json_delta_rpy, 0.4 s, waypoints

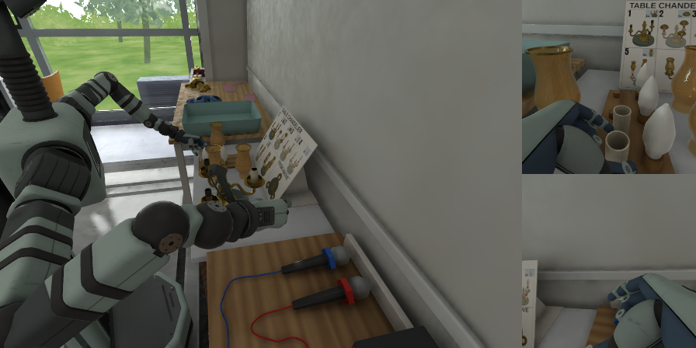R 457 -419 288, 41 72 -57, 87 -49 1, 47, tips 12 -1 104, 12 79 105, 5 37 62, -9 34 55. L 513 302 61, 16 -74 -65, -98 -21 -1, 27, tips 13 -12 104, 13 -67 106, 6 -37 62, -8 -34 55. Base. Camera 229 -776 648, 42 72 -55, 87 -49 1

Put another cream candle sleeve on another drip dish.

{"right": {"position": {"x": 0.5, "y": -0.3, "z": -0.5}, "thumb": {"thumb_x": 0.0, "thumb_y": -0.6, "thumb_z": 0.0}, "index": {"index_x": 0.0, "index_y": 0.2, "index_z": 0.0}, "middle": {"middle_x": 0.0, "middle_y": 0.2, "middle_z": -0.2}}, "left": {"position": {"x": 0.4, "y": 1.5, "z": -0.3}, "rotation": {"roll": 0.0, "pitch": -0.2, "yaw": -0.2}, "grip": 0.00, "thumb": {"thumb_x": 0.1, "thumb_y": -13.7, "thumb_z": 0.1}, "index": {"index_x": 0.0, "index_y": 11.7, "index_z": -0.9}, "middle": {"middle_x": 0.0, "middle_y": 0.0, "middle_z": 0.1}, "ring": {"ring_x": 0.0, "ring_y": -0.3, "ring_z": -0.4}}, "base": {"forward": 0.2, "left": 0.1, "turn_left": 0.0}}
